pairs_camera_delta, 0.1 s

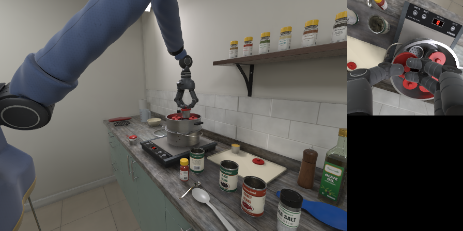R 76 -44 929, 3 98 21, -77 -11 63, 2, tips 0 -14 158, 15 11 160, -15 10 160. Base. Camera 468, -3 -98 -22

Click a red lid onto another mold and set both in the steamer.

position x=-26 y=+16 z=+25 rotation rx=+0.4 ry=-1.1 rz=+0.2 grip=-2 thumb thumb_x=+0 thumb_y=+3 thumb_z=-2 index index_x=+0 index_y=-3 index_z=-1 middle middle_x=+0 middle_y=-2 middle_z=-1 | base forward=+0 left=+0 turn_left=+0.0
